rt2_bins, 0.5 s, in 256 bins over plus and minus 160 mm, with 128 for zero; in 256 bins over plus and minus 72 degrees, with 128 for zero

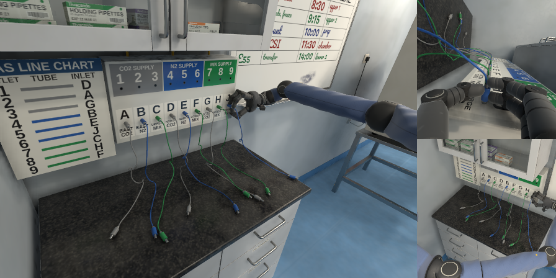R 977 -468 300, 24 97 -8, -7 10 99, 5, tips 0 -15 158, 15 10 160, -15 13 161. Base. Camera 367 320 644, 60 -64 -47, -70 -71 7

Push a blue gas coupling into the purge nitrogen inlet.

0 134 127 128 128 128 128 255 128 128 128 128 128 128 128 128 128 128 128 128
